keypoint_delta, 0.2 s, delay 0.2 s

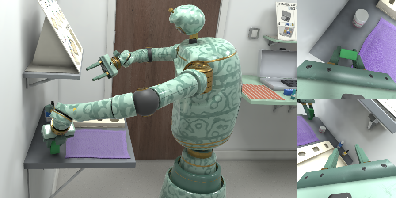R -241 461 1595, -75 29 -59, -58 -72 38, 50. L -315 633 1171, -30 82 49, 86 0 51, 33. Base. Camera 679, 3 34 94, 100 -8 0

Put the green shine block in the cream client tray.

R500500500 L529461544472502489491502482 B500500500
